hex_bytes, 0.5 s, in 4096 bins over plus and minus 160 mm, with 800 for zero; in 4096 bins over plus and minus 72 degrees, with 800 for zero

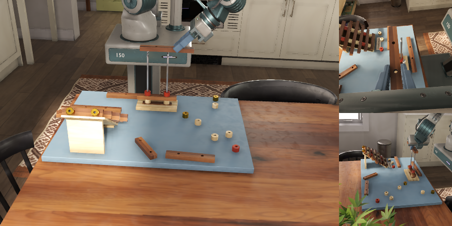R 38 387 1157, -71 71 4, 6 0 100, 21. Camera 1402, 1 48 88, 100 -3 0

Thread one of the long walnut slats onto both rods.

889891886800800800FFB
